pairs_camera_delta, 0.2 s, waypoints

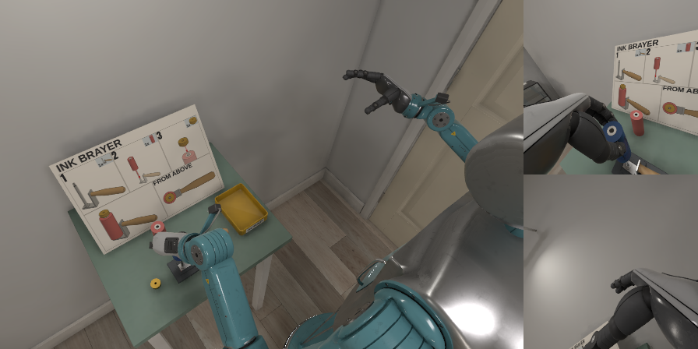R 247 -210 876, -94 21 -28, -31 -87 39, 96, tips 15 -12 123, 21 106 124, 4 106 125. L -216 170 869, -6 21 98, 100 2 6, 31, tips 15 -25 124, 24 -69 125, 6 -71 125. Base. Camera 976, 6 -60 -80

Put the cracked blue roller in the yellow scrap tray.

R: position x=+0 y=+0 z=+0 | L: position x=+6 y=-29 z=-32 rotation rx=-0.1 ry=+0.2 rz=+0.2 grip=-16 thumb thumb_x=+2 thumb_y=-20 thumb_z=-6 index index_x=-1 index_y=+9 index_z=-2 middle middle_x=+0 middle_y=+11 middle_z=-4 | base forward=+0 left=+0 turn_left=+0.0
